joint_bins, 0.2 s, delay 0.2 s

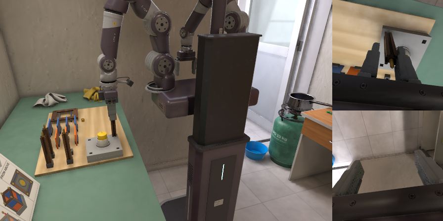R joints -24 8 16 119 0 37 24, 344 -62 213, 0 0 -100, 0 100 0, 94. L joints 94 4 27 136 -1 14 -3, 45 407 143, 0 0 -100, -100 0 0, 30. Torso joints 761. Base. Camera -858 496 563, 86 -31 -41, -34 -94 1

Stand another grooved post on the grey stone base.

128 128 128 128 128 128 128 255 130 116 112 127 128 157 126 82 128 128 128 128
